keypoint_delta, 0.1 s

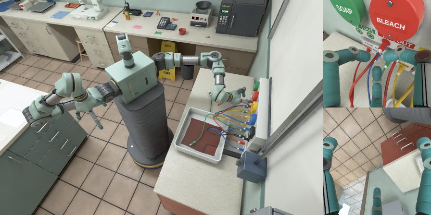R -398 690 494, 0 100 0, 100 0 8, 142, tips 0 -82 147, 71 41 147, -71 41 147. L 473 895 720, 84 48 25, 42 -30 -85, 26, tips 0 21 132, 18 -11 132, -18 -11 132. Base. Camera 1132, -6 79 61, 100 8 0

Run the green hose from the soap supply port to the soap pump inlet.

R500500500 L476473499501499498497502505t500500500i500500500m499500500 B500500500
